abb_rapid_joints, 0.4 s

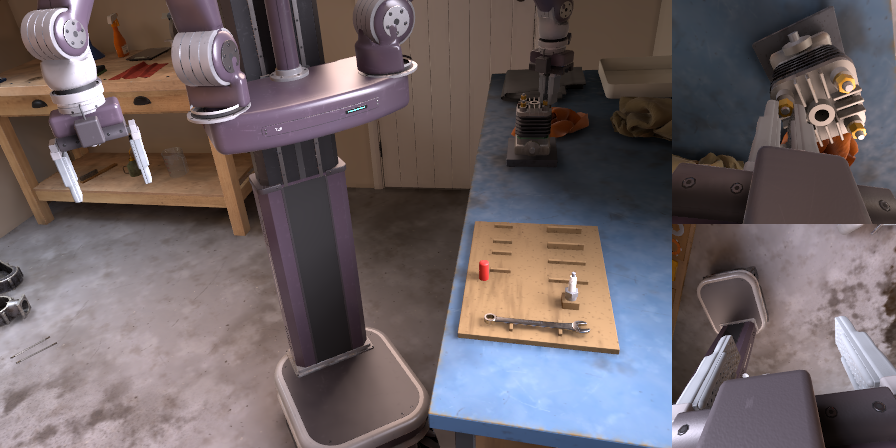R joints 42 2 25 108 0 46 -42, 301 -405 366, 0 0 -100, 0 -100 0, 94. L joints 92 47 22 75 0 36 -165, 40 651 175, 0 0 -100, -95 -30 0, 12. Torso joints 863. Base. Camera 1156 -324 706, -82 26 -51, 37 92 -13
T_ROB_R: MoveAbsJ [42.1,1.6,24.6,107.8,0.0,46.1,-42.1], vmax, fine, tool0;
T_ROB_R: g_MoveTo 94.0;
T_ROB_L: MoveAbsJ [92.5,46.8,22.4,75.1,-0.1,35.9,-165.1], vmax, fine, tool0;
T_ROB_L: g_MoveTo 12.1;
Set_torso [862.9];
Set_base [0.0,0.0,0.0];

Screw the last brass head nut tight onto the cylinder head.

T_ROB_L: MoveAbsJ [92.7,46.5,22.6,75.4,0.2,35.6,-154.6], vmax, fine, tool0;
T_ROB_L: g_MoveTo 27.1;
Set_base [-0.1,0.1,0.0];
